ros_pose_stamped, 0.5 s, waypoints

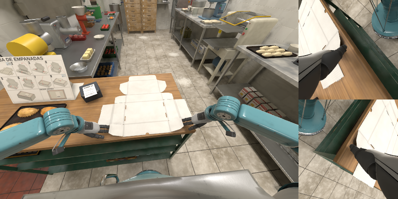R 356 -322 51, 18 -56 -81, 31 81 -49, 28, tips 55 104 74, 27 142 98, 4 151 104. L 351 291 52, 16 56 -81, -31 81 50, 27, tips 55 -104 74, 26 -140 101, 4 -150 105. Base. Camera 121 -7 558, 65 -6 -76, -9 -100 0
right_pose: {position: {x: 0.3557, y: -0.3224, z: 0.0515}, orientation: {x: 0.124, y: 0.944, z: -0.278, w: 0.129}}
right_gripper: {position: 0.0280}
right_thumb: {thumb_x: 0.0552, thumb_y: 0.1039, thumb_z: 0.0743}
right_index: {index_x: 0.0267, index_y: 0.1424, index_z: 0.0981}
right_middle: {middle_x: 0.0041, middle_y: 0.1514, middle_z: 0.1043}
left_pose: {position: {x: 0.3514, y: 0.2905, z: 0.0524}, orientation: {x: -0.128, y: 0.943, z: 0.280, w: 0.124}}
left_gripper: {position: 0.0267}
left_thumb: {thumb_x: 0.0552, thumb_y: -0.1036, thumb_z: 0.0742}
left_index: {index_x: 0.0263, index_y: -0.1403, index_z: 0.1010}
left_middle: {middle_x: 0.0039, middle_y: -0.1503, middle_z: 0.1054}
base: {forward: 0.0000, left: 0.0000, turn_left: 0.000}

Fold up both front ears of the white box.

right_pose: {position: {x: 0.3578, y: -0.2658, z: 0.0841}, orientation: {x: 0.114, y: 0.959, z: -0.227, w: 0.125}}
right_gripper: {position: 0.0305}
right_thumb: {thumb_x: 0.0553, thumb_y: 0.1038, thumb_z: 0.0743}
right_index: {index_x: 0.0267, index_y: 0.1436, index_z: 0.0959}
right_middle: {middle_x: 0.0053, middle_y: 0.1552, middle_z: 0.1005}
left_pose: {position: {x: 0.3547, y: 0.2350, z: 0.0844}, orientation: {x: -0.119, y: 0.958, z: 0.228, w: 0.123}}
left_gripper: {position: 0.0288}
left_thumb: {thumb_x: 0.0553, thumb_y: -0.1036, thumb_z: 0.0742}
left_index: {index_x: 0.0267, index_y: -0.1432, index_z: 0.0972}
left_middle: {middle_x: 0.0049, middle_y: -0.1548, middle_z: 0.1008}
base: {forward: 0.0000, left: 0.0003, turn_left: 0.000}
